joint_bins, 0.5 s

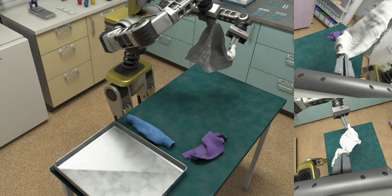R joints 118 19 -79 87 122 -77 -9, 397 65 461, 5 54 -84, 100 -9 0, 2. L joints 56 71 -53 89 145 -72 -57, 455 258 277, 11 -92 -38, -91 -25 33, 3. Torso joints 477. Base. Camera 881 -1111 1003, -45 64 -62, 81 58 1

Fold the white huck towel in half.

144 99 132 82 135 97 122 7 112 117 129 121 133 127 95 8 128 128 128 128
